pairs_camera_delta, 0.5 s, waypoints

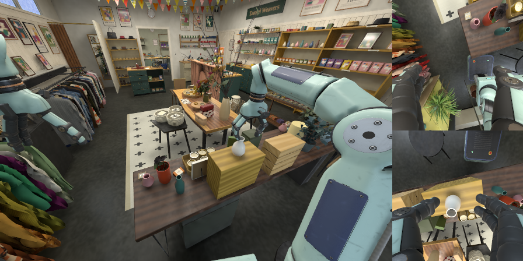R 253 18 647, 0 83 56, -99 7 -10, 80, tips 0 -52 177, 15 50 178, -15 50 178. L -494 38 447, 0 83 56, 99 -7 10, 152, tips 0 92 177, 15 -91 178, -15 -91 178. Camera 877, 0 -83 -56

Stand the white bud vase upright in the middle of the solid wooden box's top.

done
